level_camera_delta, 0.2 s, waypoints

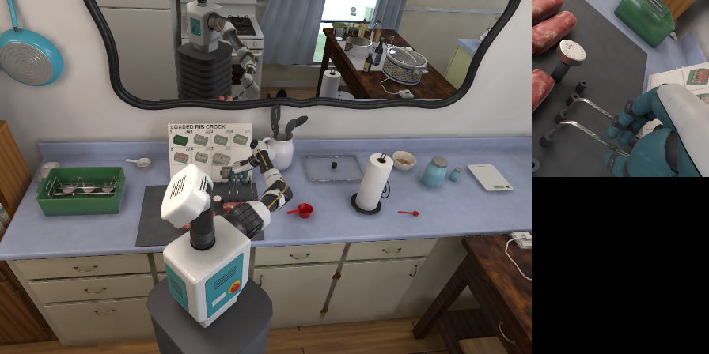R -54 1234 1329, -17 98 -2, -98 -18 -12, 13, tips 15 33 125, 24 61 126, 6 61 126, -10 40 66, -21 40 59. Base. Camera 1312, 5 66 75, 100 -7 0

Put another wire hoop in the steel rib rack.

R500500500500501499487t500506500i500492500m500494500r500500500l500500500 B499500499
